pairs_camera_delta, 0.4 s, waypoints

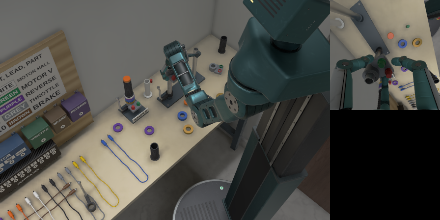R 49 -149 1493, -1 56 83, -27 80 -54, 53, tips 0 -39 152, 23 13 149, -34 20 152. Base. Camera 1338, -1 -57 -82

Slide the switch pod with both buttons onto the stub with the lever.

position x=+1 y=+45 z=+63 rotation rx=+11.5 ry=-9.2 rz=+6.3 grip=-14 thumb thumb_x=+0 thumb_y=+8 thumb_z=-2 index index_x=+0 index_y=+0 index_z=+0 middle middle_x=+10 middle_y=-5 middle_z=-3 | base forward=+0 left=+0 turn_left=+0.0
